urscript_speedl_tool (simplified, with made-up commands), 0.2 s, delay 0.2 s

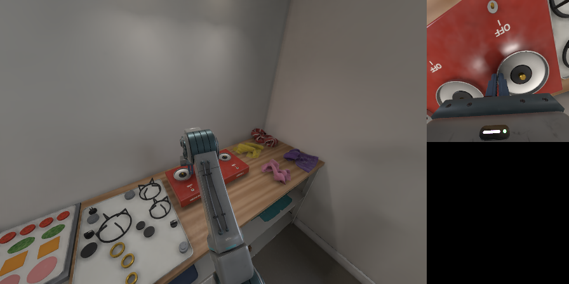R -141 625 676, 0 100 0, -98 0 -21, 4. Base. Camera 711, 0 51 86, 100 0 0

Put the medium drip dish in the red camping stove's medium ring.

speedl(in_tool([0.000, 0.000, 0.002, 0.00, 0.00, -0.04]), a=5)
rq_move(255)
set_base([0.000, 0.000, 0.00])
